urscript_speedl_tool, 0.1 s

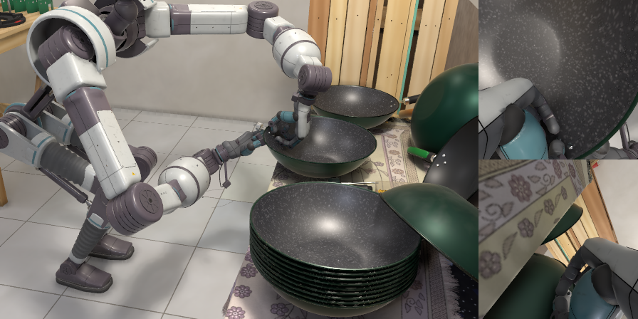R 123 724 1578, 76 -51 -39, 42 -6 90, 0, tips 24 46 133, 27 69 136, 9 56 78. L 129 722 1578, -75 53 39, -54 -84 11, 3, tips 24 -41 133, 27 -75 136, 9 -54 93. Base. Camera 1347, 1 46 89, 100 -2 0

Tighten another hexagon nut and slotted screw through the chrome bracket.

speedl(in_tool([0.000, 0.000, 0.000, 0.00, 0.00, 0.00]), a=5) # right
rq_move(255) # right
set_thumb([0.000, 0.000, 0.000]) # right
set_index([0.000, 0.000, 0.000]) # right
set_middle([0.000, 0.000, 0.000]) # right
speedl(in_tool([-0.003, 0.014, 0.003, -0.06, -0.05, -0.68]), a=5) # left
rq_move(249) # left
set_thumb([0.000, 0.000, 0.000]) # left
set_index([0.000, 0.000, 0.000]) # left
set_middle([0.000, 0.000, 0.000]) # left
set_base([0.000, 0.000, 0.00])
